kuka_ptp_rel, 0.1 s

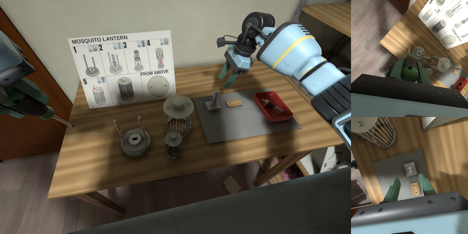R joints 92 36 -55 61 -101 95 -68, 628 -312 925, 1 27 -96, 100 -5 0, 50. L joints 150 48 -96 129 -79 90 109, 403 190 1140, 35 4 -94, 45 -88 14, 32. Torso joints 435. Base. Head -12 52. Camera 172 -15 1339, 60 -13 -79, -21 -98 0

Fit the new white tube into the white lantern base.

R: PTP_REL {A1 -0.26, A2 -0.23, A3 -0.13, A4 -0.24, A5 -0.15, A6 -0.37, A7 -0.15}
R: GRIP(46.9)
L: GRIP(0.2)
